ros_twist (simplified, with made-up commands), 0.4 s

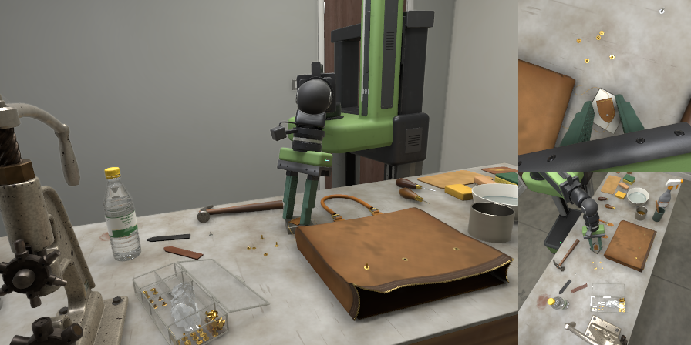R 401 477 32, 24 11 -96, 41 -91 0, 37. Camera 705 1086 330, -33 -90 -28, -93 36 -6

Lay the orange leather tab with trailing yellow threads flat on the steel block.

twist: {linear: {x: 0.026, y: 0.018, z: 0.014}, angular: {x: 0.08, y: -0.19, z: 0.00}}
gripper: {position: 0.037}
